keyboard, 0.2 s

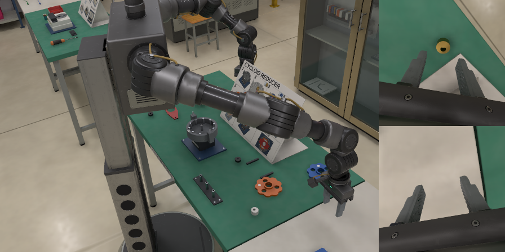R 389 1043 910, 0 100 0, -36 0 93, 56. L 189 1048 1709, -5 99 -9, 86 0 -51, 47. Base. Camera 1116, -5 59 81, 100 9 0

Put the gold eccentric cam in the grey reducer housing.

L> f7
